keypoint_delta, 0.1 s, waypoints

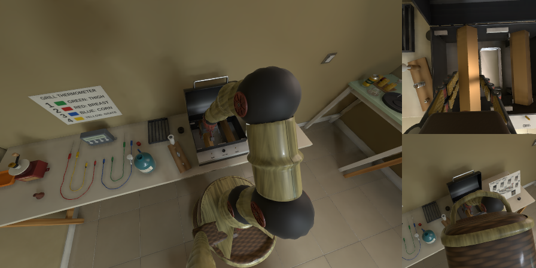R 40 784 486, -5 97 23, 97 -1 24, 55. Base. Camera 953, 0 85 53, 100 0 0

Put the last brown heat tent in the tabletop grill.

R500513502509500499490501495 B500501500
